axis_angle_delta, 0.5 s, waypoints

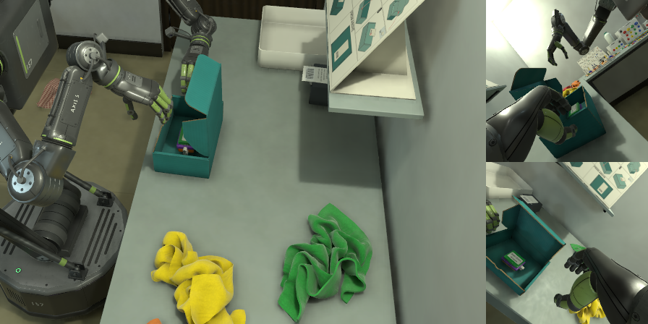R 446 -157 1057, 10 2 -99, 98 19 10, 57, tips 15 11 124, 21 82 125, 4 83 125, -12 83 122, -28 85 110. L 474 140 889, 0 -65 -76, -1 76 -65, 29, tips 15 -25 125, 21 -69 126, 4 -69 125, -12 -70 121, -27 -72 109. Base. Camera 774 -1163 2028, -6 67 -74, 99 14 4

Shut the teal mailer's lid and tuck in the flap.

right position: 1.6 10.7 3.8; rotation: -0.31 0.59 -0.74 2.4; gripper: 5.7; thumb: 0.0 0.0 0.0; index: 0.0 0.0 0.0; middle: 0.0 0.0 0.0; ring: 0.0 0.0 0.0; little: 0.0 0.0 0.0
left position: 0.0 0.1 0.0; rotation: -0.67 -0.74 0.00 0.1; gripper: 2.9; thumb: 0.0 0.0 0.0; middle: 0.0 0.0 0.0; ring: 0.0 0.0 0.0; little: 0.0 0.0 0.0
base: 0.0 0.0 0.0
